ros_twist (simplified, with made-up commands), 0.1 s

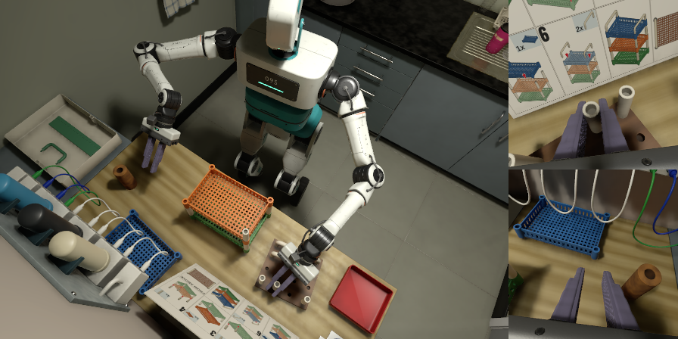R 575 -261 187, 70 -4 -71, -4 -100 1, 28. L 712 318 67, 67 -24 -71, -34 -94 0, 19. Base. Camera 862 312 1163, -42 -22 -88, -48 88 1

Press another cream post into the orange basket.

right_twist: {linear: {x: 0.000, y: 0.000, z: 0.000}, angular: {x: 0.00, y: 0.00, z: 0.00}}
right_gripper: {position: 0.028}
left_twist: {linear: {x: -0.050, y: -0.031, z: 0.133}, angular: {x: 0.00, y: 0.00, z: 0.00}}
left_gripper: {position: 0.000}
cmd_vel: {linear: {x: 0.000, y: 0.000}, angular: {z: 0.00}}
